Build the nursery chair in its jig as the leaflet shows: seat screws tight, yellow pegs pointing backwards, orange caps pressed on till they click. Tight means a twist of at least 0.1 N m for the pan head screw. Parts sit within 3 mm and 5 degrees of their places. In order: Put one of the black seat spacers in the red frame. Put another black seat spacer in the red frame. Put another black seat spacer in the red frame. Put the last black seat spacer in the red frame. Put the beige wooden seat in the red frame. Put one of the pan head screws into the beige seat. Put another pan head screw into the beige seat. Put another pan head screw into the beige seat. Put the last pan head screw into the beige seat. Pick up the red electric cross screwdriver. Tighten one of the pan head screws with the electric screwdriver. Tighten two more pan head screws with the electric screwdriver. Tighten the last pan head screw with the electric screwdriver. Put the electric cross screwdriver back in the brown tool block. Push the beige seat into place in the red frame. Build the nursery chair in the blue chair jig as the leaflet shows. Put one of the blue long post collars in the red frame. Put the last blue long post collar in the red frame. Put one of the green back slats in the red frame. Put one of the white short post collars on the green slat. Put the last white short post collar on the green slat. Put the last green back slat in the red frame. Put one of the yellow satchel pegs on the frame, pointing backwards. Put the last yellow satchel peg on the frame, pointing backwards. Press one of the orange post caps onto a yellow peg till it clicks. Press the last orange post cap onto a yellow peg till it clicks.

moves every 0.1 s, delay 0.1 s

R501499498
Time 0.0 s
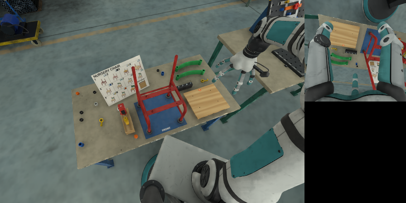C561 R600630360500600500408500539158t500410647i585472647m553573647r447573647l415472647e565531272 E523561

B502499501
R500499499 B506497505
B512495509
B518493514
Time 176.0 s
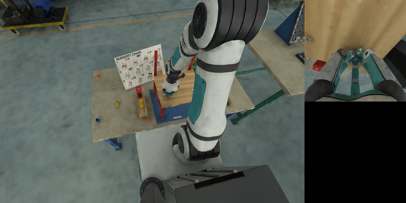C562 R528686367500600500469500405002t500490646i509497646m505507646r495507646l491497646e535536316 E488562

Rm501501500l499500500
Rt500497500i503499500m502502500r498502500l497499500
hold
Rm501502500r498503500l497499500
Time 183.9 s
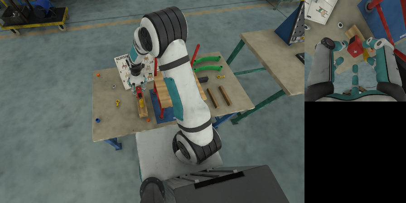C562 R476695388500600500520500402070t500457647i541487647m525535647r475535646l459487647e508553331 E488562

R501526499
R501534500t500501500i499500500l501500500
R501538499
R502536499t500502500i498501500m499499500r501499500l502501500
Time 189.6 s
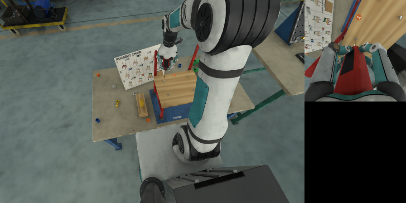C562 R522650396500600500480500402042t500473646i526492646m517525645r483524646l475492646e535533310 E488562

hold
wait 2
R501499499m493475487r510469482l535509475
R501500499
hold
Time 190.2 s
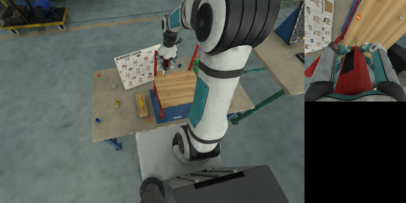C562 R522650396500600500480500402042t500473646i526492646m517525645r483524646l475492646e535533310 E488562

hold
hold
Rt500525485i465508476m494475487r509469482
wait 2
R500503499m495475488r508469482
R500508499500501500500
R500509498
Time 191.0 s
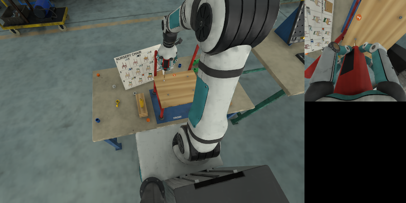C562 R521651396500600500480500402042t500473646i526492646m517525645r483524646l475492646e535534311 E488562

R501507499
R501504499
R501503499
R501502499i465507476m496475489r507469483l535509476
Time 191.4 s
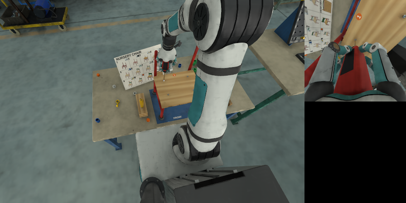C562 R521655396500600500479500402042t500473646i526492646m517525645r483524646l475491646e534534313 E488562

R501502499
R501503499
R501503499
R501505499
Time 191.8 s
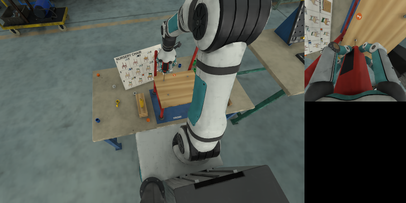C562 R521656396500600500479500402042t500473646i526492646m518525645r483524646l475491646e534535314 E488562

R501506499
R501507499i465507477m497476489r506469483
hold
hold
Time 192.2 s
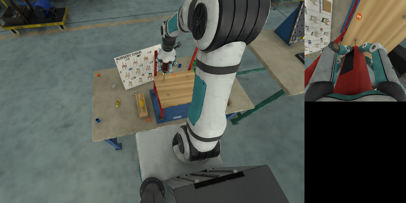C562 R521656397500600500479500402042t500473646i526492646m518525645r483524645l475491646e534535314 E488562

hold
Rm498476490r505469484l534509476
hold
hold
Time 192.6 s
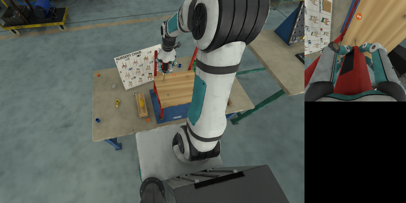C562 R521656397500600500479500402042t500473646i526492646m518525645r483524645l475491646e534535314 E488562

hold
R501506499
hold
R501506499
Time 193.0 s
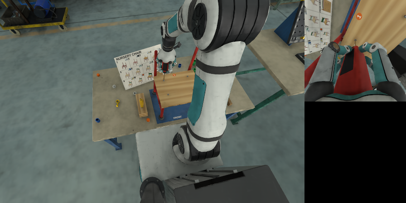C562 R521657397500600500479500402042t500473646i526492646m518524645r483524645l475491646e534535315 E488562

Rm499476490r504469484l534508477
R501506499
hold
hold
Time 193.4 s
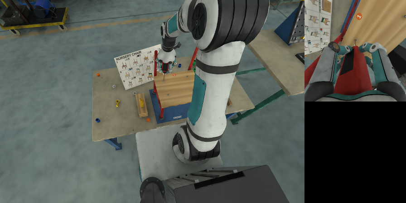C562 R521657397500600500479500402042t500473646i526492646m518524645r483524645l475491646e534535315 E488562

hold
hold
R501506499
Ri465506477m500476491r504470485
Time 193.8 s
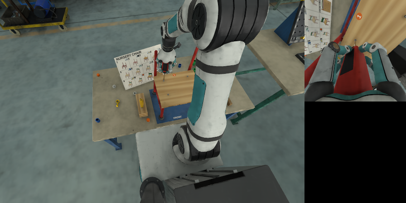C562 R521657397500600500479500402042t500473646i526492646m518524645r483524645l475491646e534535315 E488562

hold
Rt500525486i467511478m482475482r519473480l532511478
hold
R502505499
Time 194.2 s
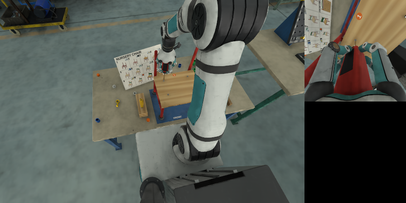C562 R521657397500600500479500402042t500473646i526491646m518524645r484525645l475492646e534535315 E488562

hold
Rr515470480l533508478
R501505498
Ri468512478m481476483r513469481l533505479
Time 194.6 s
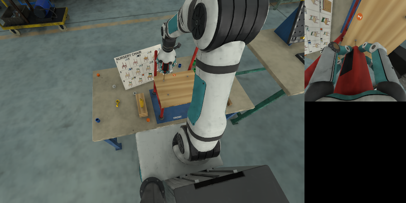C562 R521657397500600501480500402041t500474645i526491646m518524644r487526645l475494645e534535315 E488562

Ri468514478m480477483r511468481
Rm478478483r509467481l533502480
R501506499
Ri468516478m478479483r507466481l533501480
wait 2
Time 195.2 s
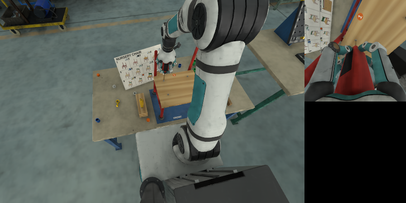C562 R521657397500600501481501402041t500473645i526490646m520523644r488527645l475495645e534535315 E488562

R501504498500499499500i468517477m478479483r506465481l534500479
R502502498500495499500
R502501499500493500500
R501499499500493500500
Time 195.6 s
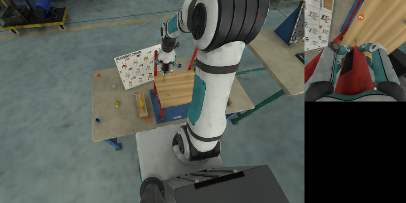C562 R521657396500600500488501401041t500473646i526491646m518524644r486526645l475493645e534535314 E488562

R501496499500495500500
R501493499
R501487499
R503480499500503500500m484476483r510467480l534505478
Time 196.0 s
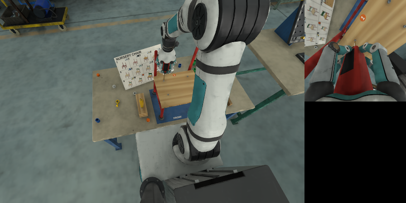C562 R521657396500600500496500400041t500473646i526493646m515525644r484524645l475491646e534535313 E488562

R511472502501506500500i467509478m485475483r519473480l532512478
R520466505501509500500
R531466508501513501500
R539470510501516501500
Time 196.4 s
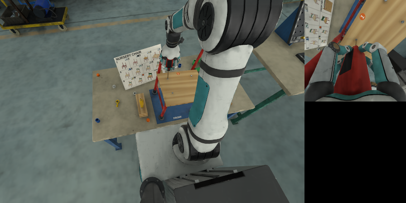C562 R528649397501600500487500401041t500473646i526491646m516524644r487526645l475494646e536533310 E488562

R543469511501518501500
R545475510500519500500
R546494508499518500500
R546511509500517500500
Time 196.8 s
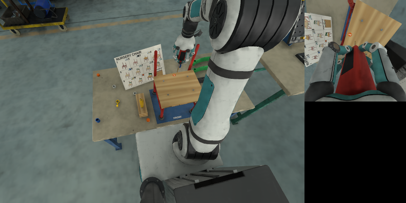C562 R546640402500600500462500407040t500473646i527490646m517523644r489526645l476495645e541533310 E488562

R543517508500515499500
R537518505500513499500
R525515503500509500500
R514512501500505500500i466511477m484476483
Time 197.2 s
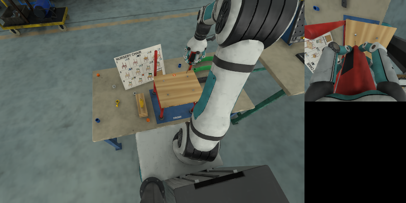C562 R563647405499600499443499418040t500473646i527490646m517523644r489526645l476495645e547536316 E488562

R506506500501502499500
hold
hold
hold
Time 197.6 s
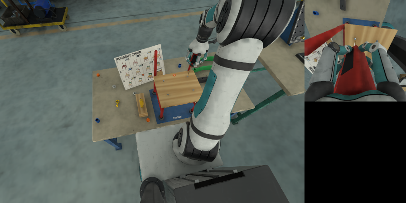C562 R565650405500600500441500419040t500473646i527490646m517523644r489526645l476495645e548537318 E488562

hold
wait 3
Ri465510477m484475483r514472481l531509479
hold
hold
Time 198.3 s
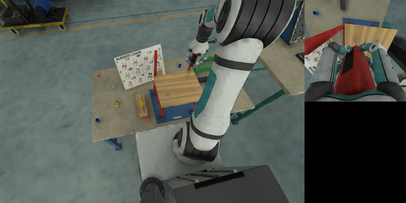C562 R565650405500600500441500419040t500473646i527490646m518523644r489526644l476495645e548537318 E488562

R500504499500500499500
R500508499500499498500
R500509500
R500506499
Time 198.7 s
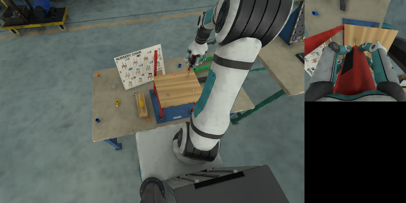C562 R565653405502600500442501419040t500473646i527490646m518523644r490526644l476495645e548538319 E488562

R500505498
R500503498
R501502499
R501502499
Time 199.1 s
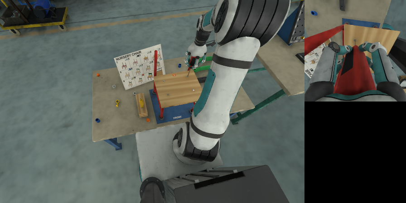C562 R565655405502600500442501419040t500473646i527490646m518523644r490526644l476495645e548539320 E488562

R500503499
R500503499
R500505499
R500506499
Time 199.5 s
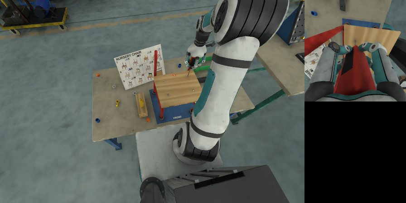C562 R565656406502600500442501419040t500473646i527490646m518523644r490526644l476495645e548539321 E488562

R500506498
hold
hold
hold
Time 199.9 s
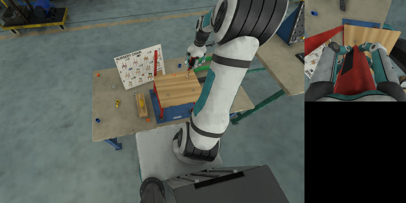C562 R565656406502600500442501419040t500473646i527490646m518523644r490526644l476495645e548539322 E488562

R500506498
hold
Ri465510477m485475483r513472483l530508480
R501506498
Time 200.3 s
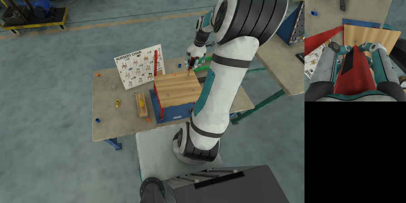C562 R565657406502600500442501419040t500473646i527490646m518523644r490526644l476495645e548539322 E488562

hold
hold
hold
R500506498
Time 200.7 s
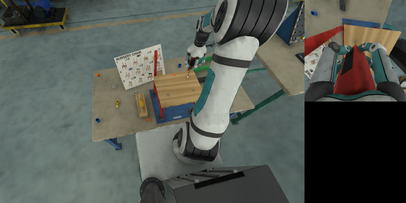C562 R565657406502600500442501419040t500473646i527490646m518523644r490526644l476495645e548539322 E488562

hold
hold
hold
hold
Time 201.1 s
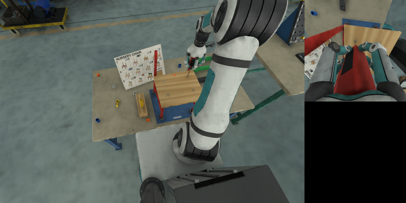C562 R565657406502600500442501419040t500473646i527490646m518522644r490526644l476495645e548539322 E488562

hold
R501505498
hold
hold
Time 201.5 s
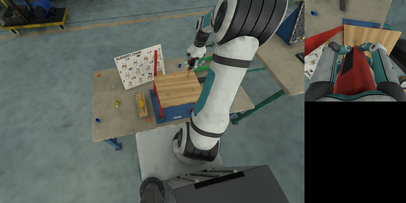C562 R565657406502600500442501419040t500473646i527490646m518522644r490526644l476496645e548539322 E488562

R500505498
hold
Rm484476483r511472483l530506480
R501506498
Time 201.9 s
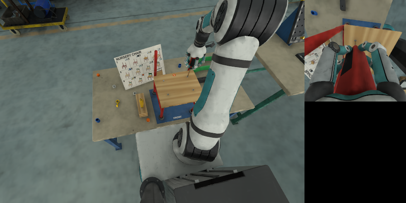C562 R565657406502600501442501418040t500473646i527488646m519522644r492527644l476496645e548539322 E488562

Rt500525485i466512477m482477483r509471483l530505481
hold
R501506499i466515477m480479483r506470484l530502482
hold
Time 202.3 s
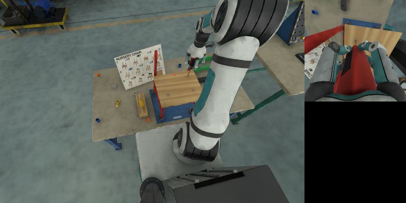C562 R565657406502600501443502418040t500473646i526487646m521520644r494528644l476498644e549539322 E488562

Rm479479483r505469484l530500482
hold
Ri466516477r504468484l530499482
hold
Ri467517476m478479483r503468484l531499482
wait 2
R501504498499499500500i467517477m478480484r502467484l531498482
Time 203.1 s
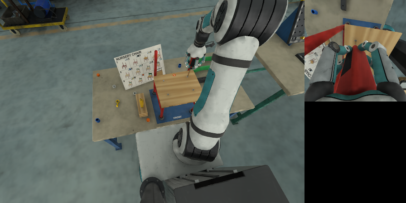C562 R565657406502600501444501417040t500473646i527488646m520521644r493527644l476497644e548539322 E488562

R501502498499496500500
R501501498499494499500
R501499498500493500500t501525485i466517476m479479483l532498481
R501497499500495500500
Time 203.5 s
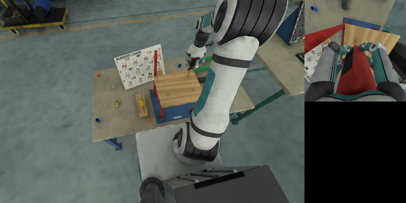C562 R565657406502600500450501413040t500473646i527489646m518522644r491526644l476496645e548539322 E488562

R501493499t501525485m481478483l532501480
R501487498
R501480496501501500500t501526485i466514477m483477484r508469482l532502480
R504472486501502500500t500525486i466512478m483477483r514471481l532508479
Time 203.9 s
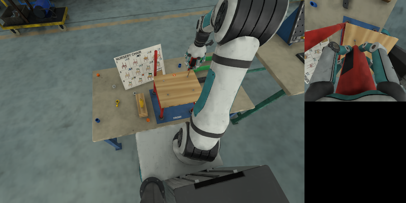C562 R565657405501600499455500410040t500473646i527491646m516523644r489526645l475494645e548539320 E488562

R508466474501504499500
R512468461501507499500
R513466454501509499500
R514477452499510499500i466513475l532504480
